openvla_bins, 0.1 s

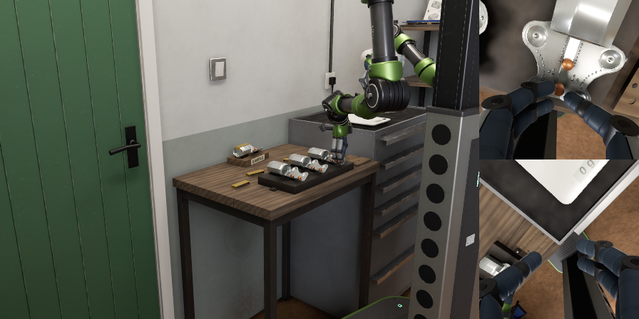R 564 -292 1940, 2 96 28, 100 -3 3, 39, tips 0 -29 145, 12 28 146, -12 28 146. L 390 -6 1789, 2 96 28, 53 -25 81, 10, tips 0 14 145, 12 -13 146, -12 -13 146. Base. Camera 558, -2 -96 -28

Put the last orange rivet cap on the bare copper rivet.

128 128 128 128 128 128 79 128 128 128 128 128 128 128 128 128 128 126 127 128 128 128 46 128 132 128 128 124 128 128 124 128 128 128 128
